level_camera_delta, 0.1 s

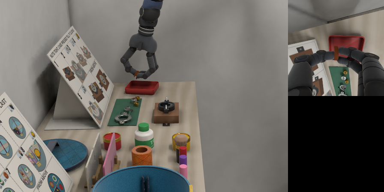R -57 595 1803, -24 97 7, 92 25 -30, 6, tips 0 -14 157, 15 14 159, -15 15 159. Base. Camera 1459, -2 36 93, 100 5 0

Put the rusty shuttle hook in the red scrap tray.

R500504501501495500494t500503498i500496498m500496498 B500500500
